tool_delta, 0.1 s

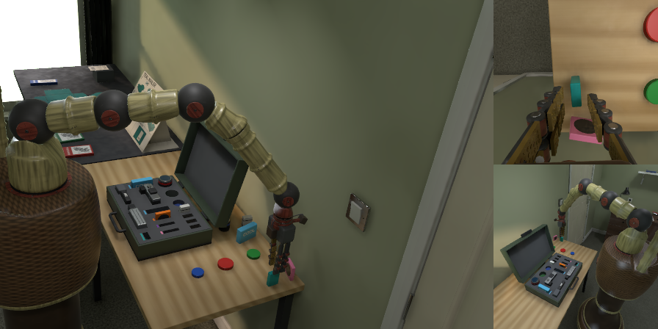R 214 1118 1356, 1 100 0, -50 0 87, 34. Base. Camera 1209, 5 48 87, 99 -10 0

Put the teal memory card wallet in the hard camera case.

R501500524500501498475 B500500500
